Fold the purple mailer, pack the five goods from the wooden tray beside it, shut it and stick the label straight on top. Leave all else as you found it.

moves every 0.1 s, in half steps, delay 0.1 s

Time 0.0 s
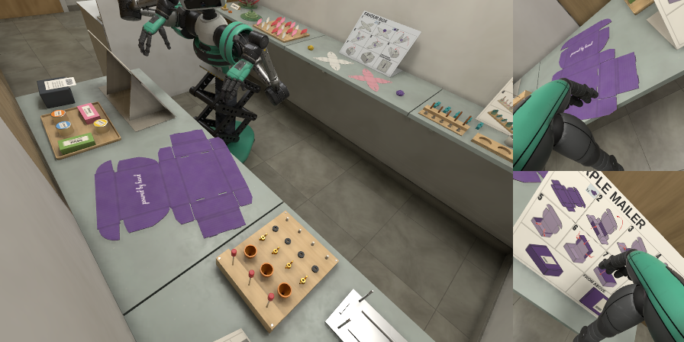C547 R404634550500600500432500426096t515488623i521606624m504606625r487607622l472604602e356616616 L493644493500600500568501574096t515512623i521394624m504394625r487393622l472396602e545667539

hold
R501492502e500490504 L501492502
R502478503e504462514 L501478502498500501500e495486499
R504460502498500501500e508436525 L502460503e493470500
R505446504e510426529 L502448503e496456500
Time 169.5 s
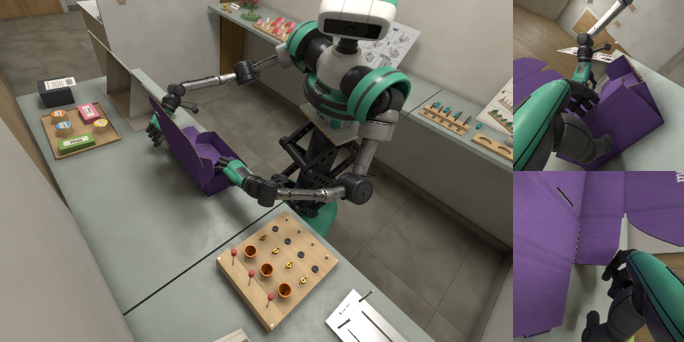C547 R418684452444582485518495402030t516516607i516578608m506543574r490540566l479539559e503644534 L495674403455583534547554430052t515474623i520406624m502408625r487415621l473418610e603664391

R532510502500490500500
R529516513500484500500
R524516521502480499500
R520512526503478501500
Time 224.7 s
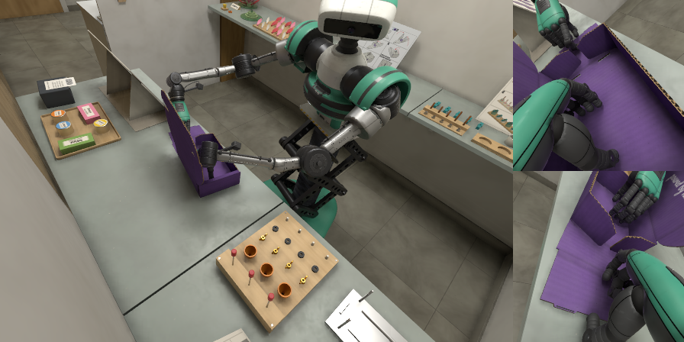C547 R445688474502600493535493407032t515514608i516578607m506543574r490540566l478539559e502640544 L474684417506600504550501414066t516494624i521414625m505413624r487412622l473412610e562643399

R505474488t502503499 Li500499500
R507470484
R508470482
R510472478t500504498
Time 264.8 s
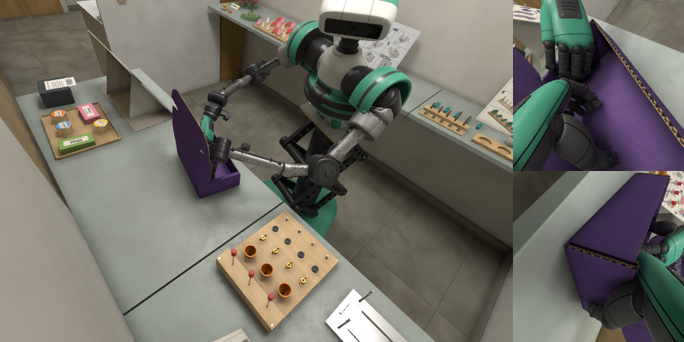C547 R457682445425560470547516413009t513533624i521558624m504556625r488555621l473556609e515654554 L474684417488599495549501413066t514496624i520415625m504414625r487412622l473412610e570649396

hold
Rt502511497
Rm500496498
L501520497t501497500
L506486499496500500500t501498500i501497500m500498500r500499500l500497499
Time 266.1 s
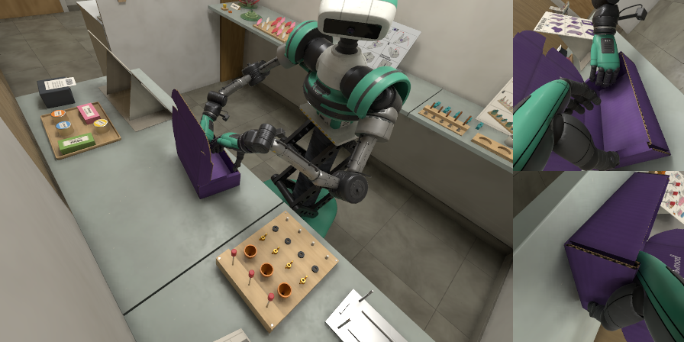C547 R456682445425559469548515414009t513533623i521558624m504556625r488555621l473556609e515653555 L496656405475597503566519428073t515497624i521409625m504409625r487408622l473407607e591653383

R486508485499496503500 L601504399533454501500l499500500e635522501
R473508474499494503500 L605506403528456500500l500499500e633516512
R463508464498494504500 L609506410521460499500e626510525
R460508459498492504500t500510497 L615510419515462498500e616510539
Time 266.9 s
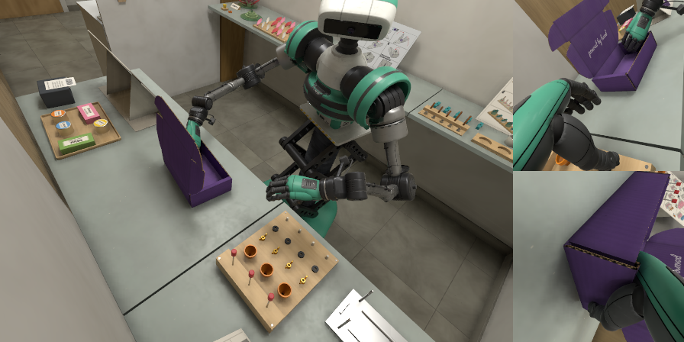C547 R444682431429559462556515419009t513533623i521558624m504556625r488555621l473556609e507650538 L546657368466593515593536488073t515497624i521409625m504409625r487408622l473407608e645661396

R459508457498490504500 L627504444503466489500
R460508459499492503500 L631498458499468487500
R460508459499492503500 L635494469497470483500
R460508459498492504500 L636492475496472481500
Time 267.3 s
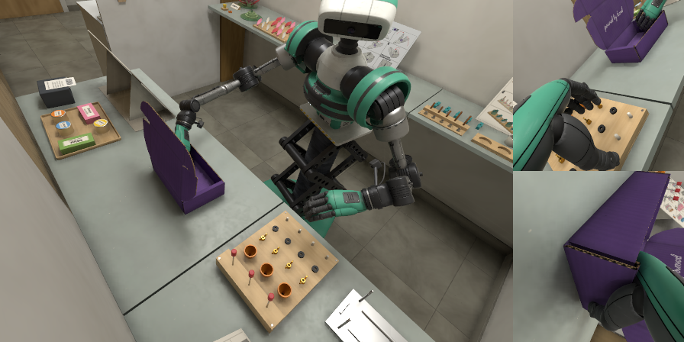C547 R437682424431559458561516422009t513533623i521558624m504556625r488555621l473556609e505647528 L570657359469595508595530508073t515497624i521409625m504409625r487408622l473407608e653661407

R461508461498492504500 L636492478493472481500
R467508468499494503500 L635492481493472481500
R478508474497494502500 L636490483492472479500
L635482493493474476500
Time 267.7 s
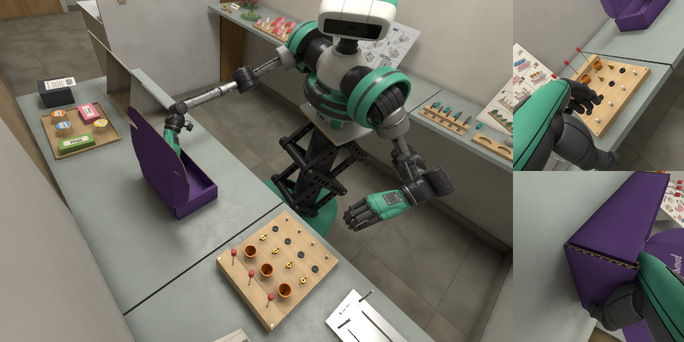C547 R430682416434559454565515426009t513533623i521558624m504556625r488555621l473556609e504641514 L598655355480598498595520526073t515497624i521409625m504409625r487408622l473407608e662660419

R496508493 L633474501491474473500
L632464511489476469500
Rt500509498m500495498r500499499 L620462515490478471500e545454548
L576474511495486480500e539456535
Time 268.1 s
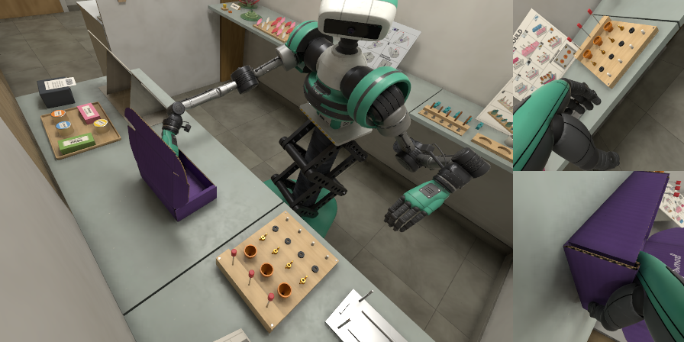C547 R429682415434559453566515426009t513533623i521558624m504556625r488555621l473556609e504639510 L627649356500599489591505542073t515497624i521409625m504409625r487408622l473407608e668655429

Le521476516
R496508498499500503500 L503500498
hold
hold
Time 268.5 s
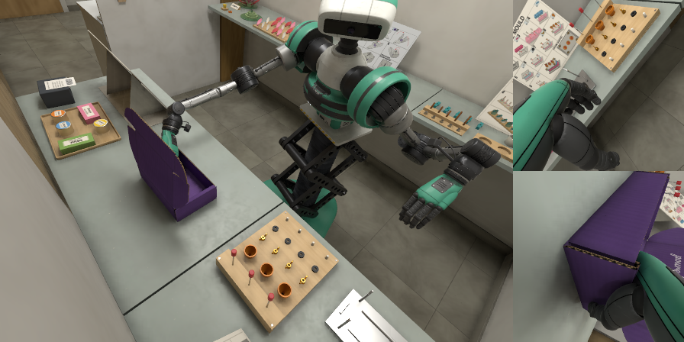C547 R429682415434559453566515426009t513533624i521558624m504556625r488555621l473556609e504638510 L633647357506599488589500546073t515497624i521409625m504409625r487408622l473407608e673650433

hold
R499508498 B504500500
B512500499
B520500499
Rt499509497r500501500 B527500498
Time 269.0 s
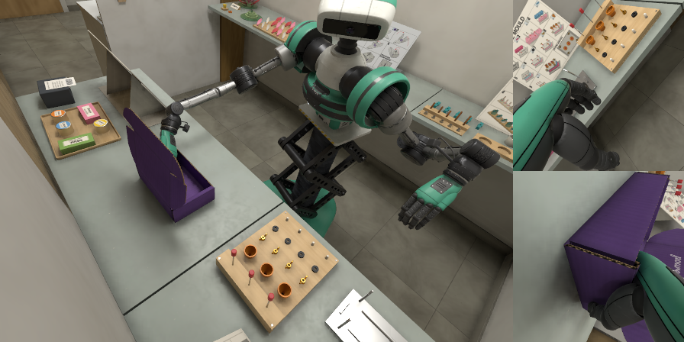C547 R427682414434559453566516426009t513533624i521558624m504556625r488555621l473556609e502639509 L631647356506599488589501545073t515497624i521409625m504409625r487408622l473407608e671650432

B533500498
R496508500 B538500498
B541500498
B542500498
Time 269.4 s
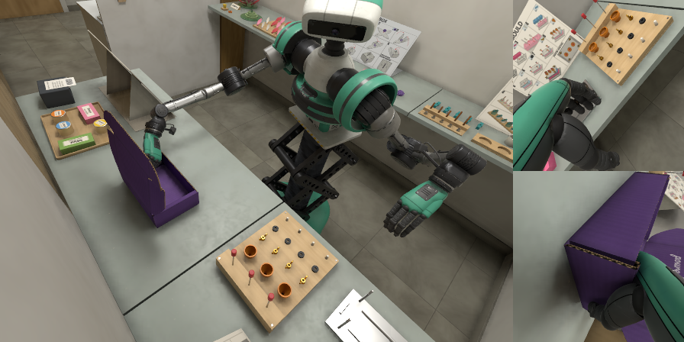C547 R411682408434559454565515426009t512533623i521558624m504556625r488556621l473556609e486639502 L615647348506599488589500545073t515497624i521409625m504409625r487408622l473407608e655650424

B541500498
B539500498
B534500498
B528500498
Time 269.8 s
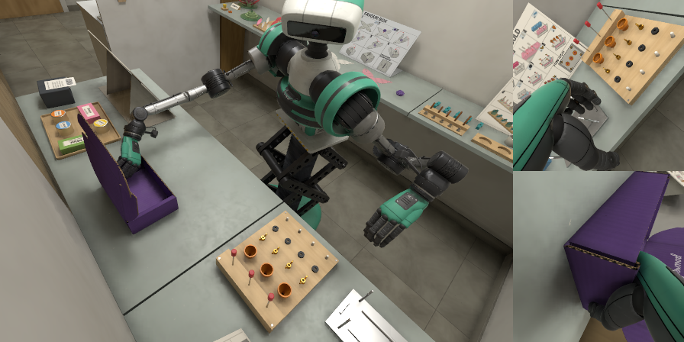C547 R396682401434559454565515425009t512533623i521558624m504556625r488556621l473556609e472638495 L599647340506599488590500544073t515497624i521409625m504409625r487408622l473407608e640650416

B521500498
B513500499
hold
hold
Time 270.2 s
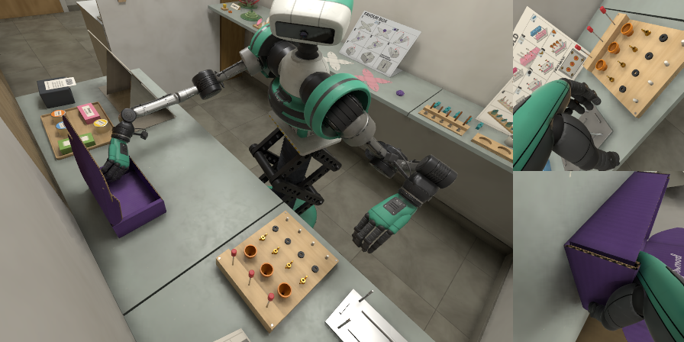C547 R390682399434559455565515425009t512533623i521558624m504556625r488556621l473556609e467638493 L593647337506599488590500544073t515497624i521409625m504409625r487408622l473407608e635650413

hold
hold
hold
hold
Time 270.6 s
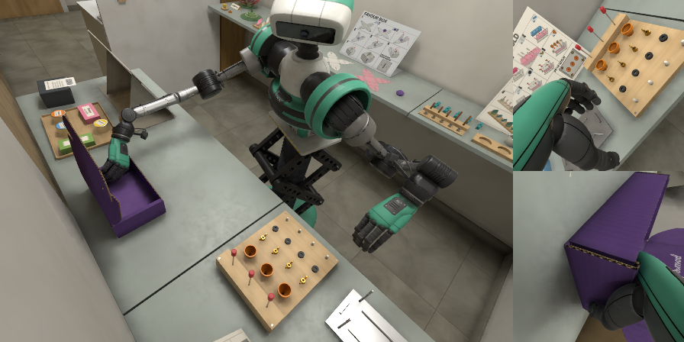C547 R390682399433559455565515425009t512533623i521558624m504556625r488556621l473556609e466638493 L594647337506599488590500544073t515497624i521409625m504409625r487408622l473407608e635650413

hold
R500500500500500500500t500506499i500498500m500496499
Rt500501500i500499500m500499500
Rt500499500i500501500m500501500r500501500l500501500
Rt500499500i500502500m500502500r500502500l500502500
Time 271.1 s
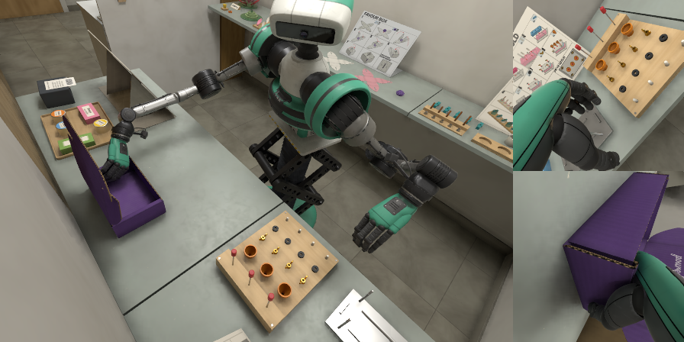C547 R390682399434560455565515425010t512532624i521558624m504556626r488556621l473556609e466638493 L594647337506599488590500544073t515497624i521409625m504409625r487408622l473407608e635650413

Rt500498500i500502500m500502500r500503500l500503500
Rt500498500i500503500m500503500r500503500l500503500
Rt501493500i500508501m500509500r500510500l500507500
Rt502486500i500514501m500516500r500514501l499513501
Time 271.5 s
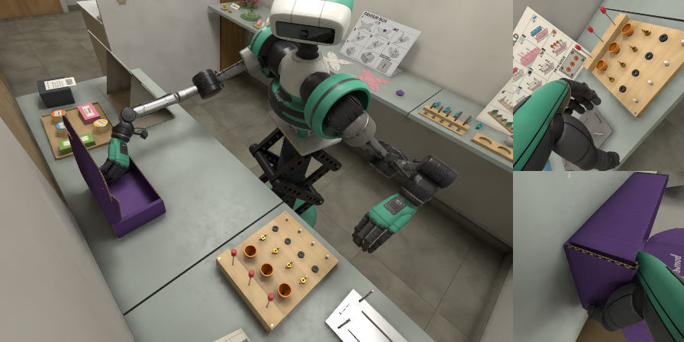C547 R390682399434560455565515425015t512530624i521561624m504559626r488559621l473558609e466638493 L594647338506599488590500544073t515497624i521409625m504409625r487408622l473407608e635650413

Rt503483500i500513501l500518500
Rt503486499m500509499r500510501l500514500
Rt501496500m500504500r500506500
Rt500503500
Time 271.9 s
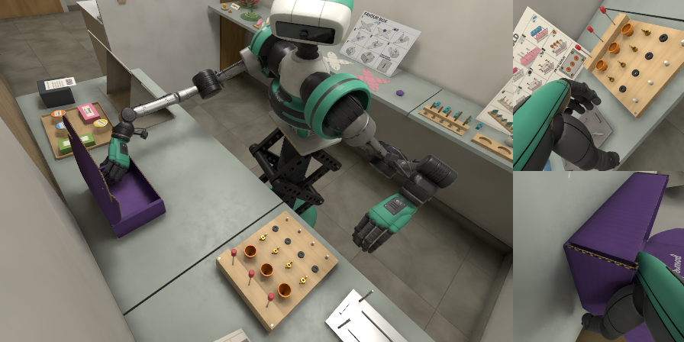C547 R390682399434560455565515425048t515512624i521575625m504575625r487575622l472578609e466638493 L594647337506599488590500544073t515497624i521409625m504409625r487408622l473407608e635650413

Rt500505501
hold
R500498500t500502500
R505490504t500501500
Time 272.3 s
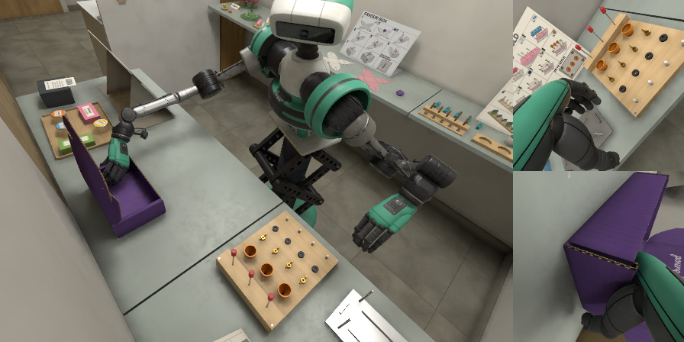C547 R390682399434560455565515425045t515516624i521576625m504576626r487577621l472579609e466638493 L594647337506599488590500544073t515497624i521409625m504409625r487408622l473407608e635650413

R511478510
R519462517
R530450527
R547440544
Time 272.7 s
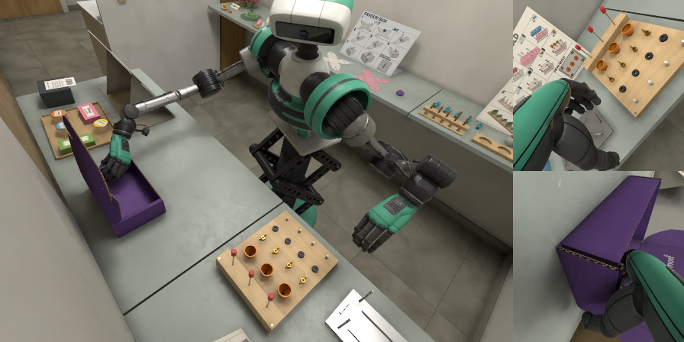C547 R392678401433559455564515425044t515517624i521576625m504576626r487577621l472579609e466640499 L594647337506599488590500544073t515497624i521409625m504409625r487408622l473407608e635650413

R567438558
R583448570
R596466576
R603484581
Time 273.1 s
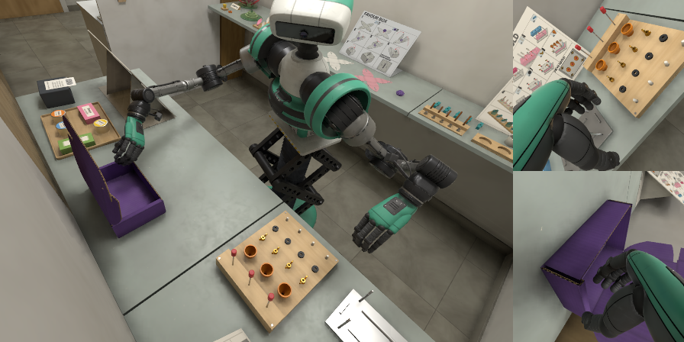C547 R405666413433559455564515425044t515517624i521576625m504576626r487577621l472579609e467644519 L594647337506599488590500544073t515497624i521409625m504409625r487408622l473407608e635650413

R606496586e539496621
R603502592
R594504600
R579510611
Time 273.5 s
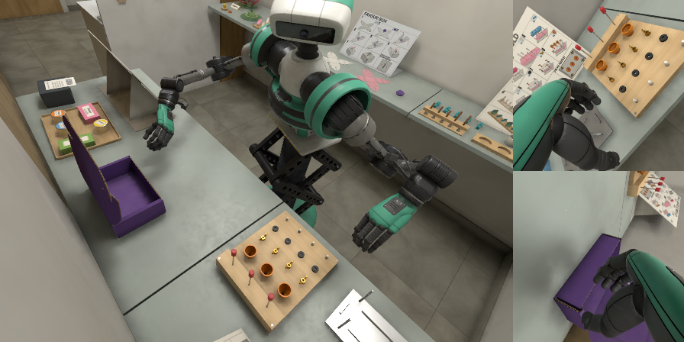C547 R430664433433559455564515425044t515517624i521576625m504576626r487577621l472579609e478642552 L594647337506599488590500544073t515497624i521409625m504409625r487408622l473407608e635650413

R564512616502498499500
R550514612
R540512604
R524508572
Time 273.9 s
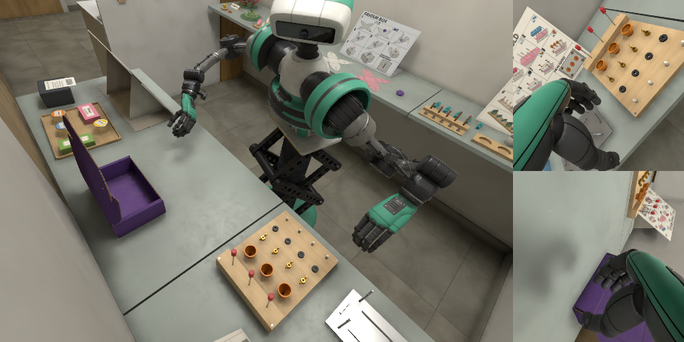C547 R441666454433559455565515425044t515517624i521576625m504576626r487577621l472579609e487626571 L594647338506599488590500544073t515497624i521409625m504409625r487408622l473407608e635650413

R508504533
hold
hold
hold
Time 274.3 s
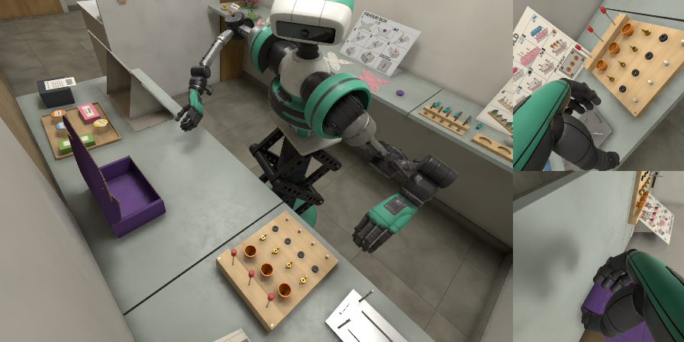C547 R445668464434559455564515425044t515517624i521576625m504576626r487577621l472579609e490609576 L594647337506599488590500544073t515497624i521409625m504409625r487408622l473407608e635650414

hold
R500498500
R501496502
hold
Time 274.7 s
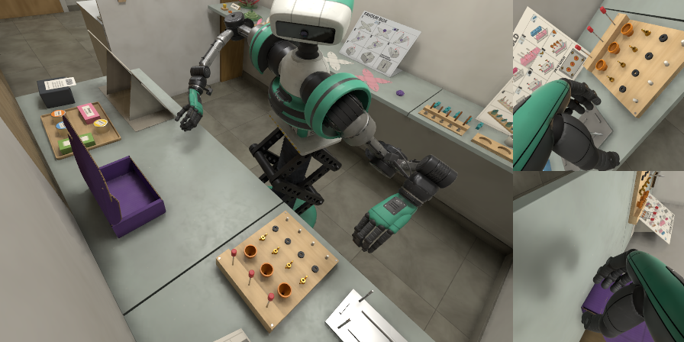C547 R444668464434559455564515425044t515517624i521576625m504576626r487577621l472579609e490609576 L594647338506599488590500544073t515497624i521409625m504409625r487408622l473407608e635650414

hold
hold
B501500498
B501498492
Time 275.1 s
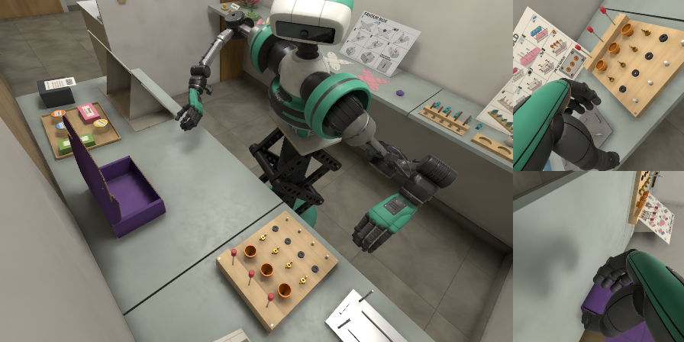C547 R445667464433559455564515425044t515517624i521576625m504576626r487577621l472579609e490608577 L593647337506599488590500544073t515497624i521409625m504409625r487408622l473407608e634650413

B502496483
B503494474
B504492465
B505490456
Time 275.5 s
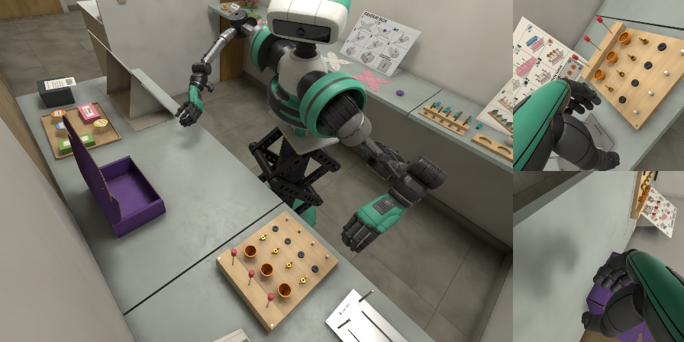C547 R442667474430559460559515420044t515517624i521576625m504576626r487577621l472579609e496608583 L582647337505599487593500537073t515497624i521409625m504409625r487408622l473407608e628650410

B506488448
B506487441
B506485434
B507484429
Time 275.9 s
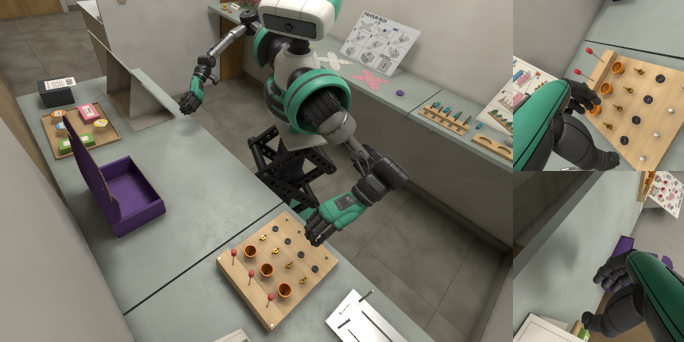C547 R440667498425560472545515412044t515517624i521576625m504576626r487577621l472579609e512608597 L555647340503599487598500521073t515497624i521409625m504409625r487408622l473407608e613650404

B508482424
B508482420
B508481417
B509481416
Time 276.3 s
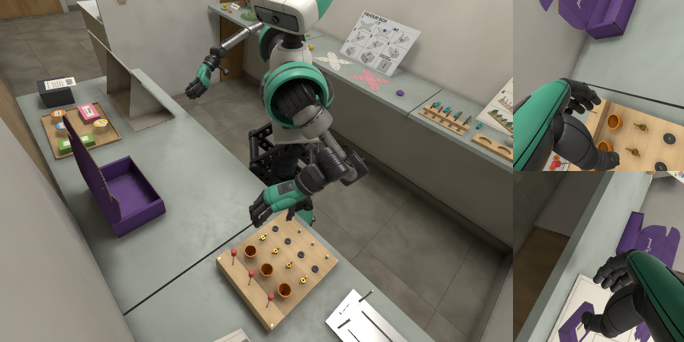C547 R443667527421560488526515405044t515517624i521576625m504576626r487577621l472579609e529608608 L524647349500599486600500501073t515497624i521409625m504409625r487408622l473407608e596650401

B509480415
B508481415
B508481416
B508481419
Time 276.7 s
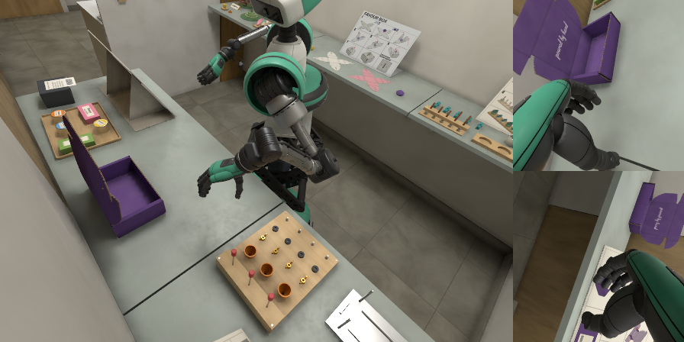C547 R455667561420560507502515401044t515517624i521576625m504576626r487577621l472579609e558608618 L489647368497599487597500477073t515497624i521409625m504409625r487408622l473407608e572649400

R502498499 B508482423
B508484427
B507485432
B506486438
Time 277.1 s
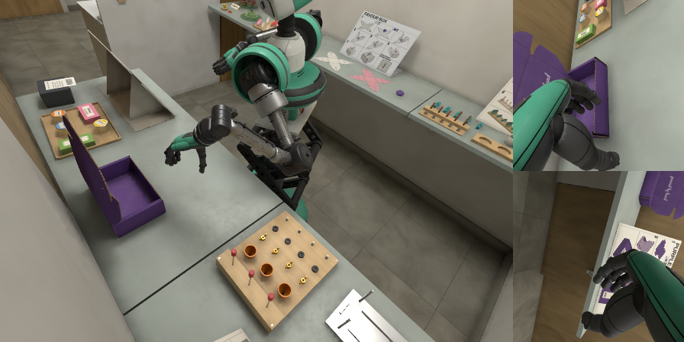C547 R472667588424560525480515403044t515517624i521576625m504576626r487577621l472579609e585608621 L463647393494599488590500456073t515497624i521409625m504409625r487408622l473407608e550649406

B506487446
B505489453
B504491462
B503494470
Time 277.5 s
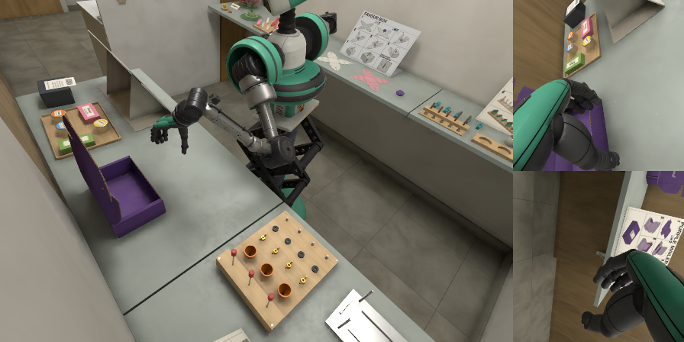C547 R487667604428560536466515407044t515517624i521576625m504576626r487577621l472579609e605608619 L448647413492599489582500443073t515497624i521409625m504409625r487408622l473407608e536649413

B503496480
B501498489
B503502494
B510511489
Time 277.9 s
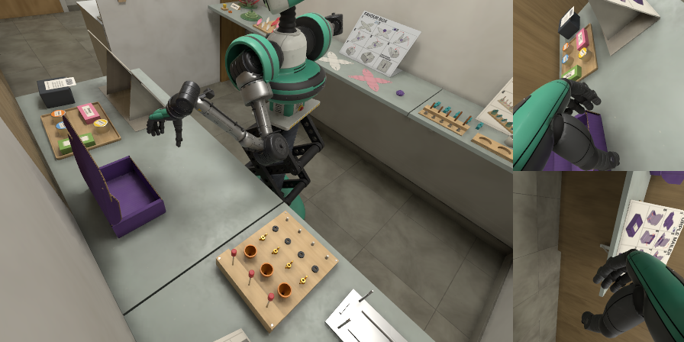C547 R492667609430559540461515409044t515517624i521576625m504576626r487577621l472579609e613608617 L444647420491599489579500438073t515497624i521409625m504409625r487408622l473407608e529649416

B521523479
B530533470
B536539465
B538541463
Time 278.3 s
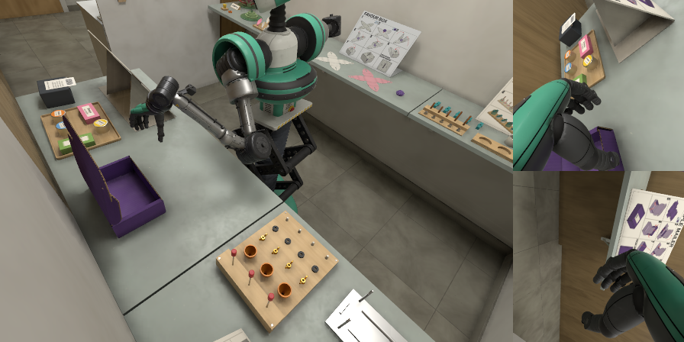C547 R486667610433559545455515412044t515517624i521576625m504576626r487577621l472579609e608608612 L425647425490599490575500433073t515497624i521409625m504409625r487408622l473407608e514650415

B536538464
B530531470
B520522479
hold
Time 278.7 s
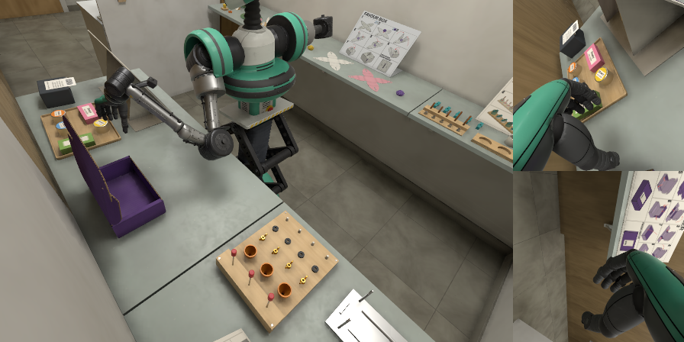C547 R475667613438560551447515417044t515517624i521576625m504576626r487577621l472579609e598608602 L396647434490599491568500427073t515497624i521409625m504409625r487408622l473407608e484650417

hold
hold
hold
hold
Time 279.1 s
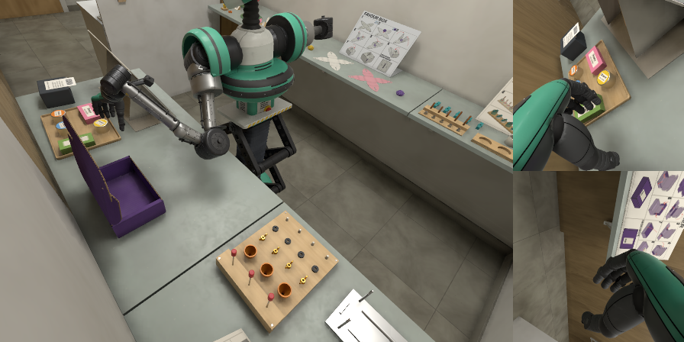C547 R476667613438559551446515417044t515517624i521576625m504576626r487577621l472579609e596608601 L396646435490599491567500426073t515497624i521409625m504409625r487408622l473407608e479649417

hold
hold
hold
hold
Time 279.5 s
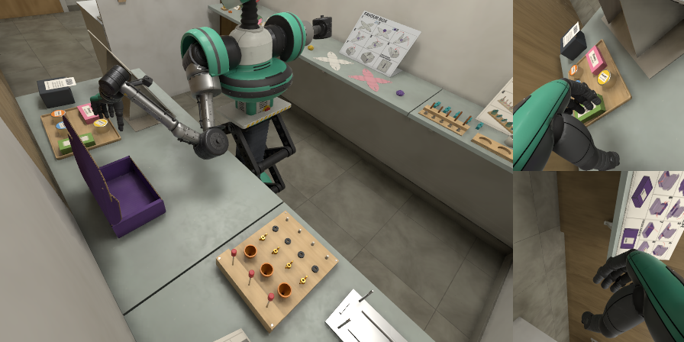C547 R475667613438560551446515417044t515517624i521576625m504576626r487577621l472579609e596608601 L395647435490599491567500426073t515497624i521409625m504409625r487408622l473407608e479650417

hold
hold
L464508530t500505500i500495500m500494500r500495500l500496498
L433514560t500508500i500492500m500491500r500492500l499494497
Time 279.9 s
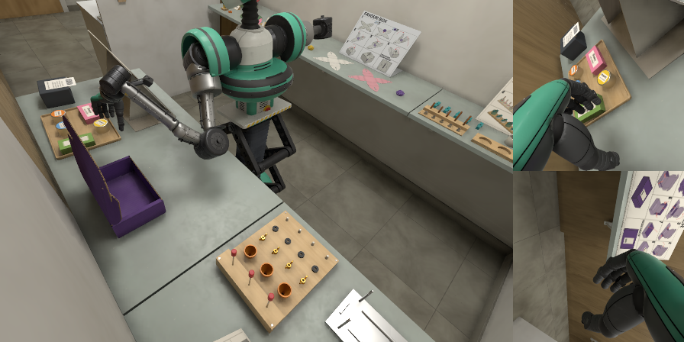C547 R475667613438559551446515417044t515517624i521576625m504576626r487577621l472579609e596608601 L395647435490599491567500426074t515498624i521409625m504409625r487408622l473406607e479650417

L417518576
L416520577l500497499
L416522577501502502500
L421524574
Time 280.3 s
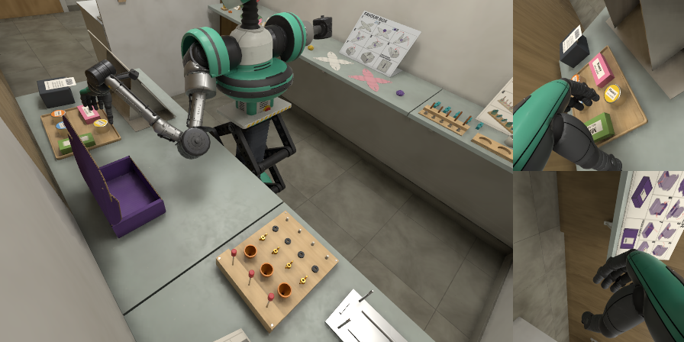C547 R475667613438560551446515417044t515517624i521576625m504576626r487577621l472579609e596608601 L377651451491599491567499426090t515505624i521401625m504401625r487400622l472400605e465648413

L430532567
L440542556499500503500
L452554545
L463556536
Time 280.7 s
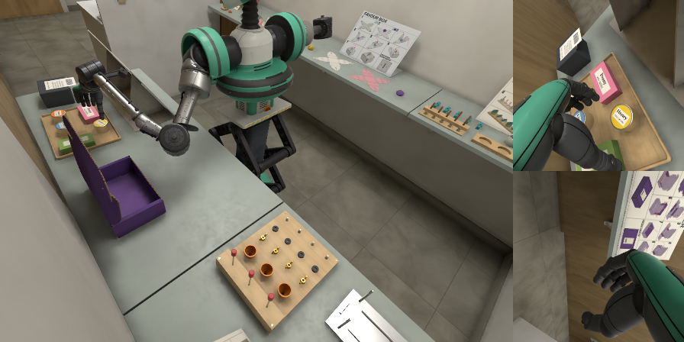C547 R475667613438560551446515417044t515517624i521576625m504576626r487577621l472579609e596608601 L364659464491599490567499425090t515505624i521401625m504401625r487400622l472400605e451645413

L480538521
L493514509
hold
hold
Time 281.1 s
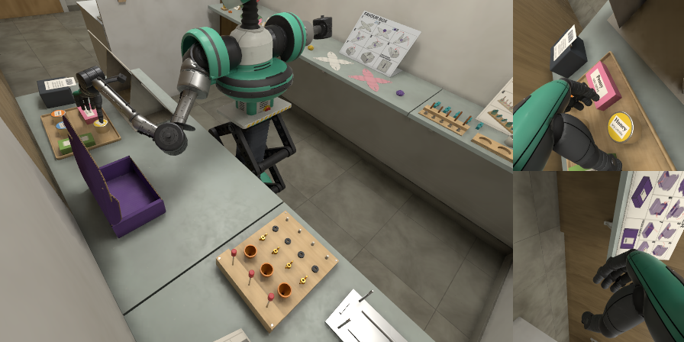C547 R475667613438560551446515417044t515517624i521576625m504576626r487577621l472579609e596608601 L360665467490599490567499425090t515505624i521401625m504401625r487400622l472400605e448646414

hold
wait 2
L500498500e500494496
hold
hold
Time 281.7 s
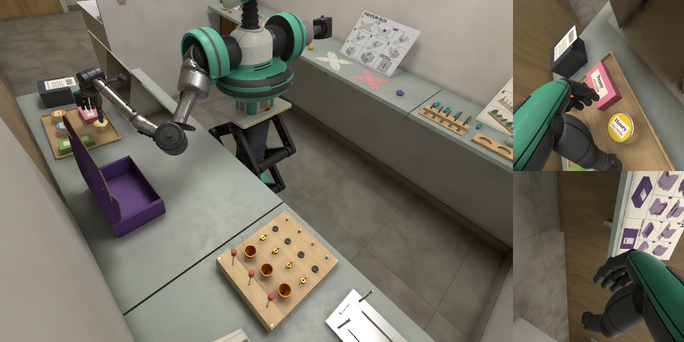C547 R475667613438560551446515417044t515517624i521576625m504576626r487577621l472579609e596608601 L360665467490599491567500425090t515505624i521401625m504401625r487400622l472400605e448645414

hold
L500520500t500494500i500506500m500507500r500505500l500504502
L501542502t500489500i500512500m500512500r500510500l500509504
L499554503t500489500i500513500m500513501r500511500l500510504
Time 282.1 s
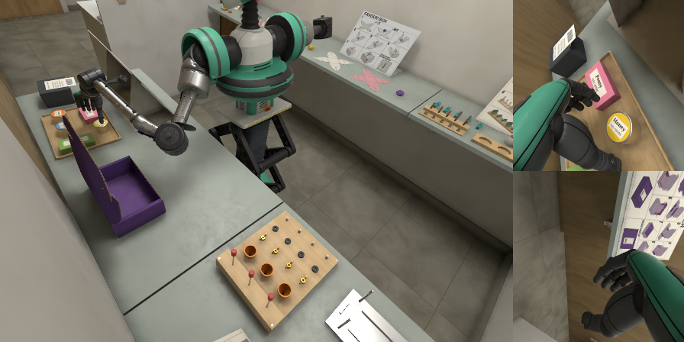C547 R475667613438559551446515417044t515517624i521576625m504576626r487577621l472579609e596608601 L360668467490599490567500425082t515502625i521405625m504404625r487403622l472403606e448645414

L499550503t500489500i500512500m500513501r500511500l500511502
L499544503t500489500i500513500m500512500r500511500l500511501
L500534500t500489500i500512500m500512500r500512500l500511500
L500520500t500490500i500501500m500505500r500512500l500510500
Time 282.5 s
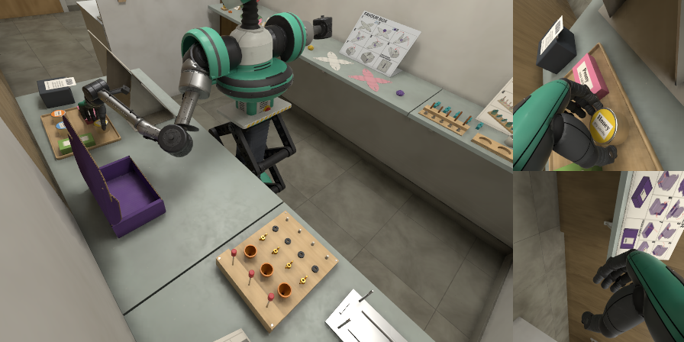C547 R475667613438559551446515417044t515517624i521576625m504576626r487577621l472579609e596608601 L359678468490599490567500425051t515488625i521422625m504421625r487418622l472418609e451647415

Lt500503500i500498500r500505500l500504500
Lt502488499i500508499m500503499r500504500l500503500
Lt503473494i500516497m500508497
Lt504461489i499521496m500511497
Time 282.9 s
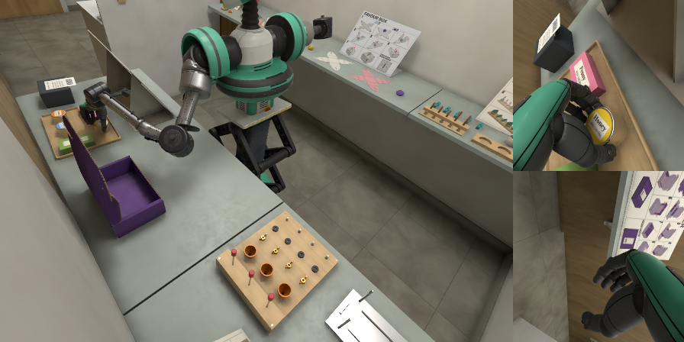C547 R475667613438559551446515417044t515517624i521576625m504576626r487577621l472579609e596608601 L359680468490599490567500425047t515486625i521423625m504424625r487427622l472426609e452648415

Lt503463489
Lt503463489i499524495m500513497r500503500l500503500
Li499525494m501514496
L499494498
